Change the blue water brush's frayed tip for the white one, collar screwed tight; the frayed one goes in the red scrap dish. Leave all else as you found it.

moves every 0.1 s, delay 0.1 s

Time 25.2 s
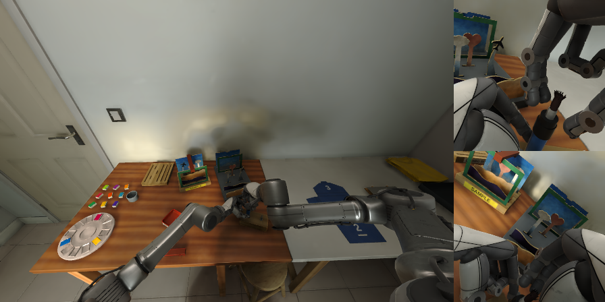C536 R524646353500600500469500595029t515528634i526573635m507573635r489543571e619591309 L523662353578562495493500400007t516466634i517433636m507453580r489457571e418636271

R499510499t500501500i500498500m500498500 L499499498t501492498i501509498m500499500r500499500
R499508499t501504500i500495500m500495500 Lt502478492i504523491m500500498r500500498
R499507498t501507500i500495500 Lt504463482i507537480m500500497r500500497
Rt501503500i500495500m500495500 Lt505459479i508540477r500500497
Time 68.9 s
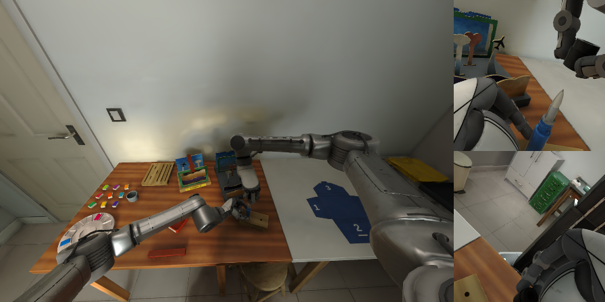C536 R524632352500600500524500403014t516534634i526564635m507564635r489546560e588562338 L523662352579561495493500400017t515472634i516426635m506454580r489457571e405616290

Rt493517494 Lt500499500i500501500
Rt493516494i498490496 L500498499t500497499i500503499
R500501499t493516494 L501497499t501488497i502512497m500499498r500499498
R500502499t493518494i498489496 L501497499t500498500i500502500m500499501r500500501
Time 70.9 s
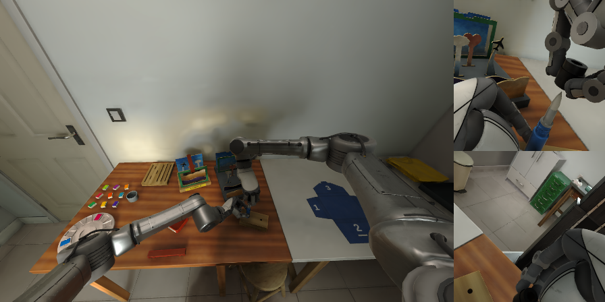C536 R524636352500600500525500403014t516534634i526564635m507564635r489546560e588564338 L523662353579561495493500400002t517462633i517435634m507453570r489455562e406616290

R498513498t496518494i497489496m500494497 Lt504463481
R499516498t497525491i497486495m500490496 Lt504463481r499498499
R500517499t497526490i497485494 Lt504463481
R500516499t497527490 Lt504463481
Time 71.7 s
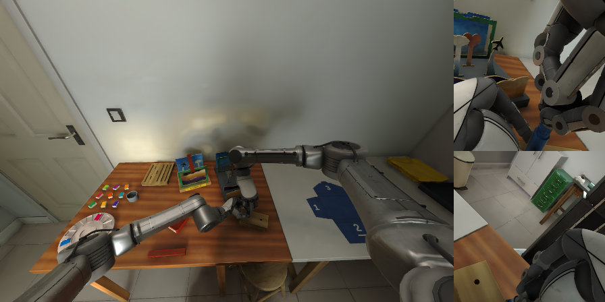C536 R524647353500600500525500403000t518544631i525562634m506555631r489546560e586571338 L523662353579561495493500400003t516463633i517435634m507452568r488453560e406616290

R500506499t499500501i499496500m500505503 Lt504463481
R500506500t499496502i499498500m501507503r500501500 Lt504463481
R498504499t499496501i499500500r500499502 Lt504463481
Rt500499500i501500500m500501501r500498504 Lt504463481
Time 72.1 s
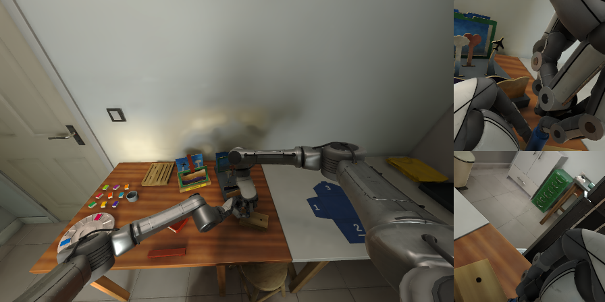C536 R523648353500600500525500403005t517540633i525560635m507561634r489547559e585572337 L523662353579561495493500400003t517463633i517435634m507452568r488453560e405616290

R498499496t500500501m500500501r500498505 Lt504463481
R500499495t500500501r500498505 Lt504463481
R502500496t500499501r500499504 Lt504463481
R503500498r500499503 Lt504463481
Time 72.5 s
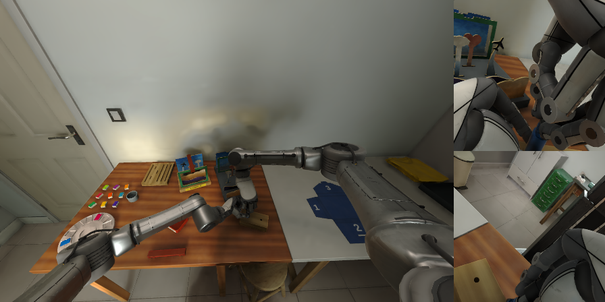C536 R523648352500600500525500403007t517538634i526560635m507561635r489544565e585572337 L523662353579561495493500400003t516463633i517435634m507452568r488453560e406616290

R502500500t500499500r500500503 Lt504463481
R500501501t500498500i500504500m500504500r500499505 Lt504463481
Lt504463481
R498500500 Lt504463481
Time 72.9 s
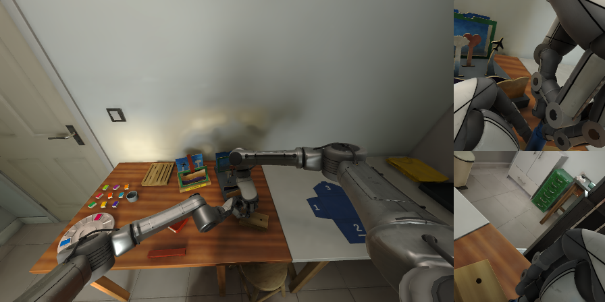C536 R524649352500600500525500403011t516536634i526562635m507563635r489543570e586572337 L523662353579561495493500400003t517463633i517435634m507452568r488453560e406616290

Rm500501501 Lt504463481
Lt504463481
Rt500499500i500502500m500501500 Lt504463481
Rt499496500i500505500m500505499 Lt504463481
Rt499492500i500509501m500508500 Lt504463481
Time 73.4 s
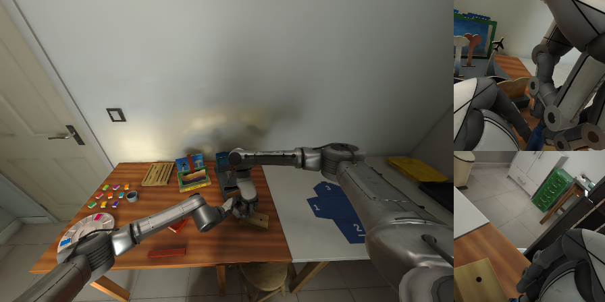C536 R524649352500600500525500403014t516535634i526565635m507566635r489543571e586572337 L523662353579561495493500400003t517462633i517435634m507452568r488453560e405616290

Rt498490500i500510500m500510500 Lt503463481
Rt499493500i500507500 Lt503463481
Lt503463481
Lt503463481
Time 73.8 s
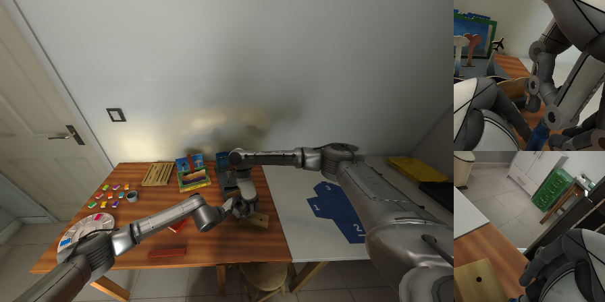C536 R524649352500600500525500403034t515526634i526575635m507576635r489543571e586572337 L523662353579561495493500400003t517462633i517435634m507452568r488453560e405616290

Lt503463481
Lt503463481
Lt503463481
Lt503463481
R499498498502500500500 Lt503463481
R499497498504500499500 Lt503463481
R499496497507500498500 Lt503463481
R499495496509500497500 Lt503463481
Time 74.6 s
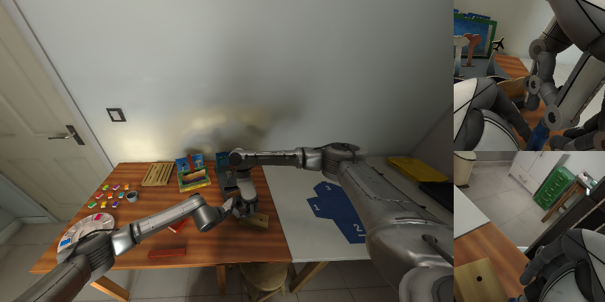C536 R524649352500600503525503403035t514525634i526576635m507577635r489543571e586572337 L523662353579561495493500400003t517462633i517435634m507452568r488453560e405616290

R499493496512500496500 Lt503463481
R499492496514500496500 Lt503463481
R499492496515500496500 Lt503463481
R498493495515500496500 Lt503463481
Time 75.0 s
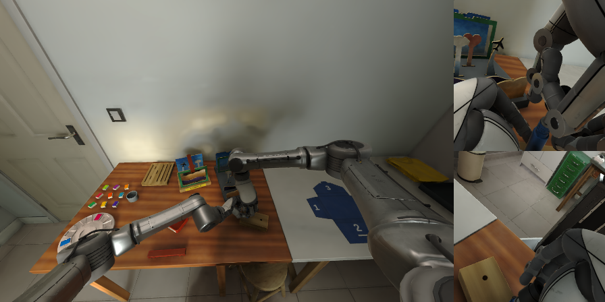C536 R524646352505598519525517405035t514525634i526576635m507577635r489543571e588569337 L523662353579561495493500400003t517462633i517435634m507452568r488453560e405616290

R498494496514500496500 Lt503463481
R499494496512500497500 Lt503463481
R500495497509500498500 Lt503463481
R500497498506501498500 Lt503463481
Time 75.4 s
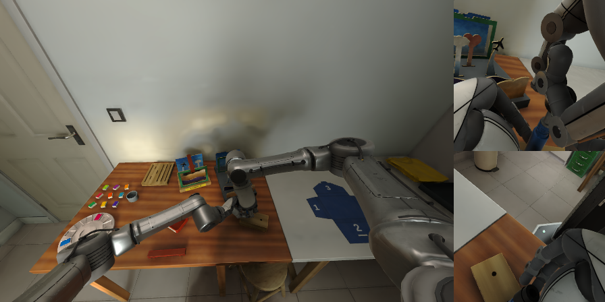C536 R523644352510592538527534410035t514525634i526576635m507577635r489543571e589567337 L523662353579561495493500400003t517462633i517435634m507452568r488453560e406616290

Lt503463481
R499498499501500499500 Lt503463481
Lt503463481
Lt503463481
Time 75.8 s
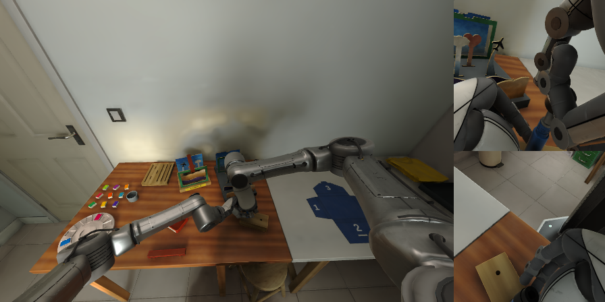C536 R523643352512589543527539412035t514525634i526576635m507577635r489543571e588567337 L523662353579561495493500400003t517462633i517435634m507452568r488453560e405616290

Rt500501500 Lt503463481
Lt502463481
R500498499t501507499i499498500m500498500r500500499 Lt502463481
Rt500502500i500499500r500501500 Lt502463481
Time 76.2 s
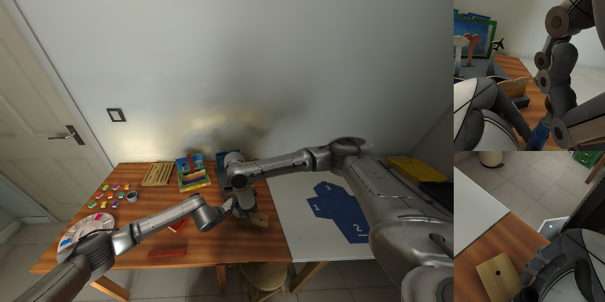C536 R523643352512589543527539412035t514526634i526576635m507577635r489543571e588567337 L523662353579561495493500400003t517462633i517435634m507452568r488453560e405616290

Rt500503500i500496500m500496500 Lt502463481
Ri500496500m500496500r500500501 Lt502463481
Rt500506499i499498500m500498500r500500499 Lt502463481
Rt500499500i500501500r500499500 Lt502463481
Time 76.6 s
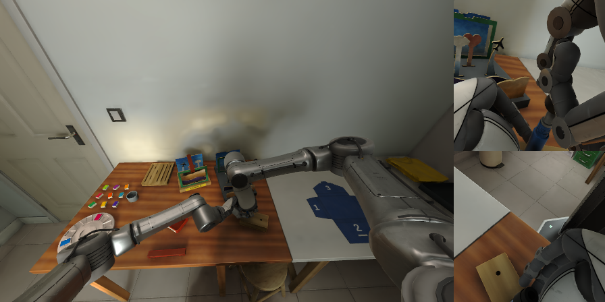C536 R524642352512589543527539412026t515530634i526572635m507572635r489544571e588566337 L523662353579561495493500400003t517462633i517435634m507452568r488453560e405616290

Rt499500500i500499500 Lt502463481
Rt500505499i500496499m500497499r500500499 Lt502463481
Rt500500501i500499500m500499500r500501500 Lt502463481i508537479
Rt500501501i500498501m500497501 Lt502463481
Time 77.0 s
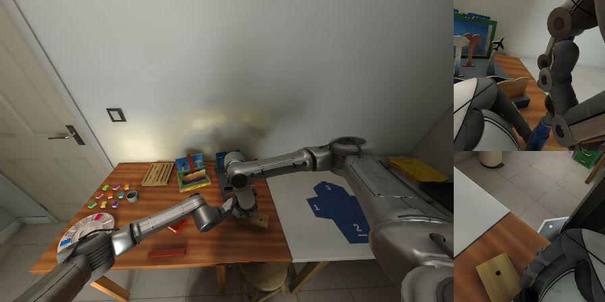C536 R524642352512589543527539412024t515532634i525571635m507571635r489543571e588566337 L523662353579561495493500400003t517462633i517435634m507452568r488453560e405616290

Rt500504499i500498500m500498500r501500500 Lt502463481
Rt500501500i501500500m500500501r500499500 Lt502463481
Rt500502500i500499500m500499500 Lt502463481
Rt500508498i499495499m500495498r500500499 Lt502463481
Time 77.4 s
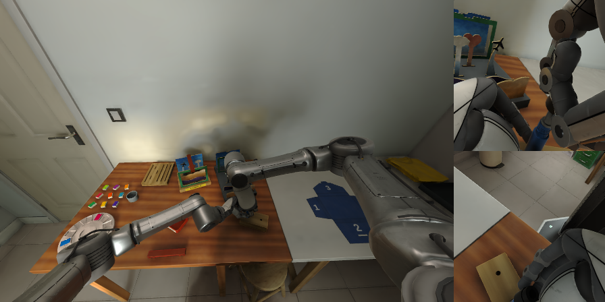C536 R524642352512589543527539412019t516535634i526570635m507569635r490544571e588566337 L523662353579561495493500400003t517463633i517435634m507452568r488453560e405616290

Rt501517494i498490497m500491496r500500497 Lt502463481
Rt502520493i499489497m499491496r500500497 Lt502463481
Rt501518494r500500497 Lt502463481
Rt501517494r500500497 Lt502463481
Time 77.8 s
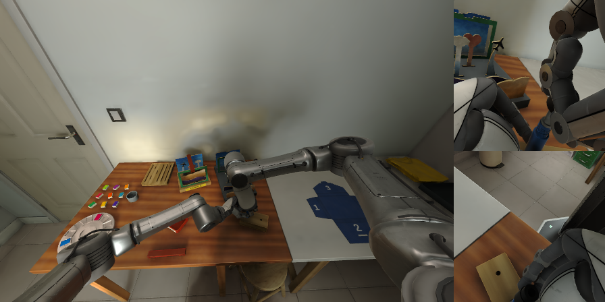C536 R524642352512589543527539412014t516537633i526568635m507566634r489543568e588566337 L523662353579561495493500400003t517463633i517435634m507452568r488453560e405616290

Rt501517494r500500497 Lt502463481
Rt501517494i498489496r500501497 Lt502463481
Rt501517494r500501497 Lt502463481
Rt501517494r500501497 Lt502463481
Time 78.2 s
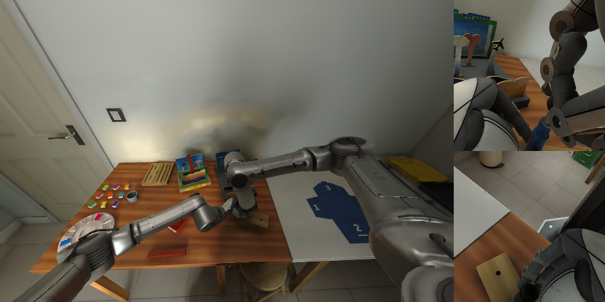C536 R524642352512589543527539412013t516538633i526568635m506566634r489544565e588566337 L523662353579561495493500400003t517463633i517435634m507452568r488453560e405616290

Rt501517494m500493498 Lt502463481
Rt501517494r500501498 Lt502463481
Rt501517494 Lt502463481
Rt501517494r500502499 Lt501463481
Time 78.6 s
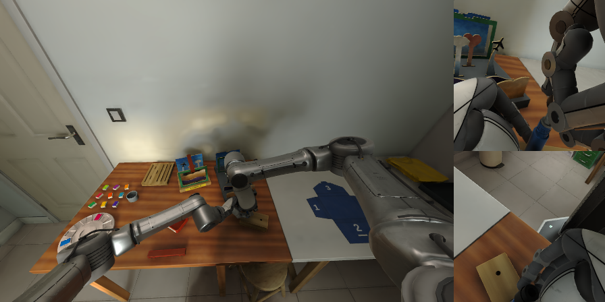C536 R524642352512589543527539412013t516537633i526567635m506566634r489545561e588566337 L523662353579561495493500400003t517463633i517435634m507452568r488453560e405616290

R500498500498500501500t500517494 Lt501463481
R500497500495500502500t500517494 Lt501463481
R500495501492500503500t500517494 Lt501463481
R499494501489500503500t500517494 Lt501463481
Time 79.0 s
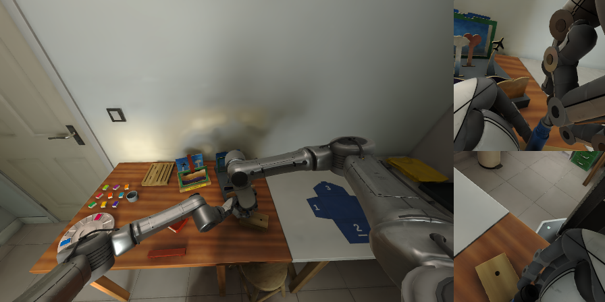C536 R524642352511591540526536411013t516537633i526567635m506565635r489547560e589566337 L523662353579561495493500400003t517463633i517435634m507452568r488453560e406616290

R500494502486500503500t500517494 Lt501463481
R500493502485500504500t500517494 Lt501463481
R500493503486500504500t500517494 Lt501463481
R500492502486500504500t500517494 Lt501463481
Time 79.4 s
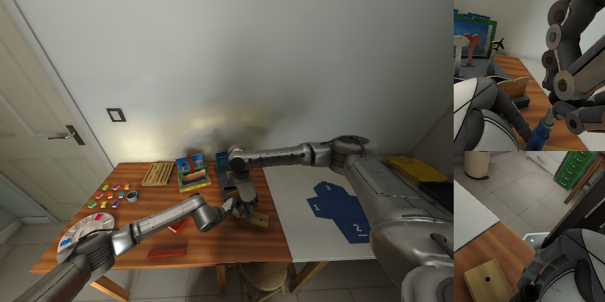C536 R523640352506597523525520405013t516537633i526567635m506565635r489547560e589565337 L523662353579561495493500400003t517463633i517435634m507452568r488453560e406616290

R499493502488500504500t500517494 Lt501463481
R500493501490500503500t500517494 Lt501463481
R500494501493500502500t500517494 Lt501463481
R500495500495500501500t500517494 Lt501463481
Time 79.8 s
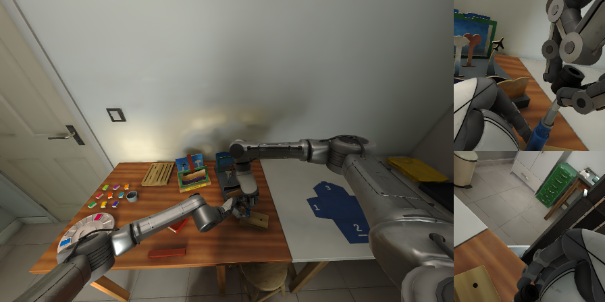C536 R523637353500600504524503403013t516537633i526567635m506565635r489547560e588566338 L523662353579561495493500400003t517463633i517435634m507452568r488453560e405616290

R499497499t500517494 Lt501463481
R499498499t500517494 Lt501463481
Rt500517494 Lt501463481
Rt500517494 Lt501463481
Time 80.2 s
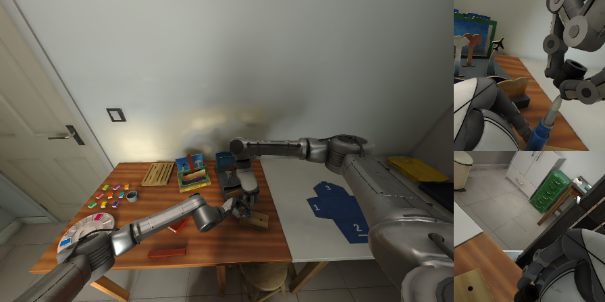C536 R523636353499600500524501403013t516537633i526567635m506565635r489547560e587566338 L523662353579561495493500400003t517463633i517435634m507452568r488453560e405616290

Rt499517494i497489497 Lt501463481
R500503498499500499500t499517494m501494497e495499502 Lt501463481
R500508498498500498500t499517494 Lt501463481
R500511499498500498500t499517494 Lt501463481
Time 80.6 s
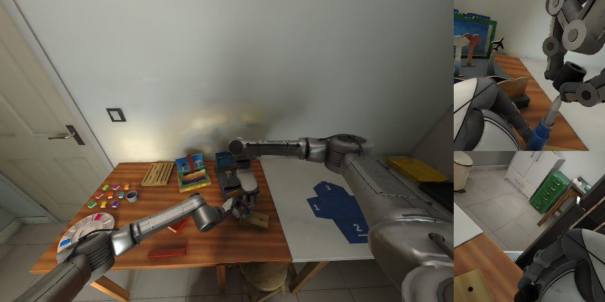C536 R523637353500600499524499403014t516537633i525568635m507566634r489547560e587565338 L523662353579561495493500400003t517463633i517435634m507452568r488453560e405616290

R500511500499500498500t499517494 Lt501463481
R500508499t499517494 Lt501463481
R500504499t499517494 Lt501463481
R499501499500500500500t499517494 Lt501463481
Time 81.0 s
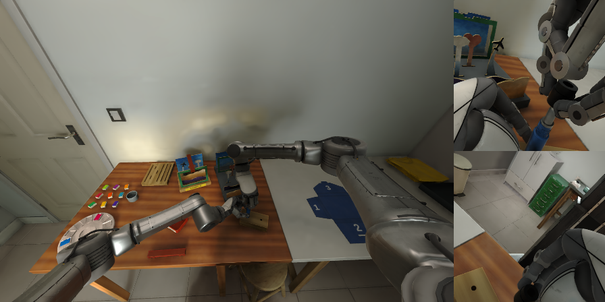C536 R524642353503600498524497403014t516537633i525568635m507566634r489547560e585568338 L523662353579561495493500400003t517463633i517435634m507452568r488453560e405616290

R499500499t499517494 Lt501463481
R499500498t499517494 Lt500463481
R500501498t499517494 Lt500463481
Rt499517494 Lt500463481
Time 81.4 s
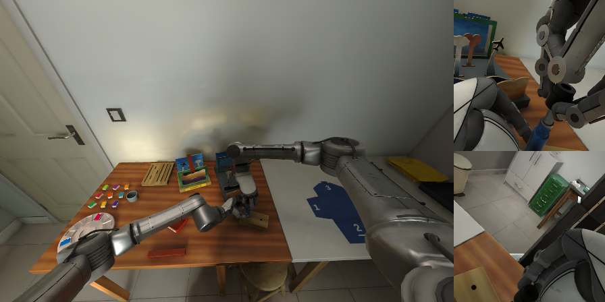C536 R523642353503600498524497403014t516537633i525568635m507566634r489547560e584568338 L523662353579561495493500400003t517463633i517435634m507452568r488453560e405616290

R501500499t499517494 Lt500463481
R500500499t499517494 Lt500463481
R499501499t499517494 Lt500463481
R499502499t498517494 Lt500463481
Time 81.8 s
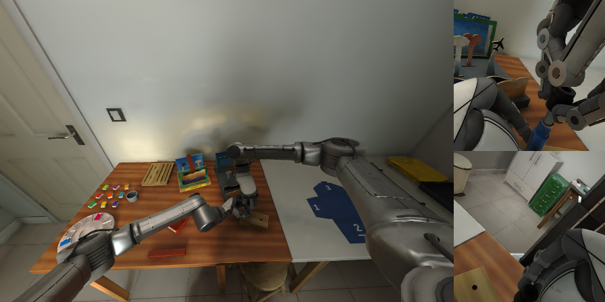C536 R524643353502600498524497403014t516537633i525568635m507566634r489547560e584569338 L523662353579561495493500400003t517463633i517435634m507452568r488453560e405616290

R499502499t498517494 Lt500463481
Rt498517494 Lt500463481
Rt498517494 Lt500463481
Rt498517494 Lt500463481
Rt498517494 Lt500463481
Rt498517494i499488496 Lt500463481
R500502499t498517494 Lt500463481
